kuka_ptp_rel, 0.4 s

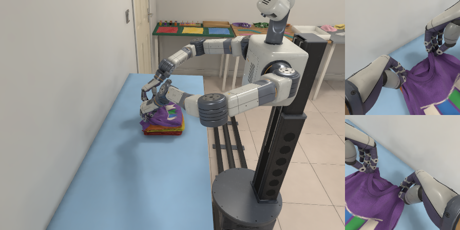R joints 74 42 -85 97 55 -50 58, 621 -105 112, -2 25 -97, 98 19 3, 0, tips 16 42 122, 21 56 125, 4 55 124, -13 52 121, -28 54 110. L joints 87 31 -103 96 52 -47 77, 614 26 111, -1 -25 -97, -98 18 -3, 0, tips 16 -45 121, 21 -54 124, 4 -56 124, -13 -52 122, -28 -54 109. Torso joints 674. Base. Camera 527 1089 816, -2 -84 -55, -100 2 1

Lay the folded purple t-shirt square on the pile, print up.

R: PTP_REL {A1 1.87, A2 -1.62, A3 -1.96, A4 -3.54, A5 5.07, A6 -0.46, A7 -2.74}
R: SET_thumb({thumb_x -0.2, thumb_y -2.1, thumb_z 0.6})
R: SET_index({index_x -0.3, index_y 1.0, index_z 0.3})
R: SET_ring({ring_x 0.0, ring_y 1.0, ring_z 0.0})
L: PTP_REL {A1 0.19, A2 -1.32, A3 -0.24, A4 -3.29, A5 5.55, A6 0.13, A7 -4.07}
L: SET_thumb({thumb_x -0.1, thumb_y 1.6, thumb_z 0.2})
L: SET_ring({ring_x 0.0, ring_y -1.0, ring_z 0.0})
L: SET_little({little_x 0.0, little_y -1.0, little_z 0.0})
SET_torso({t1 -0.9})
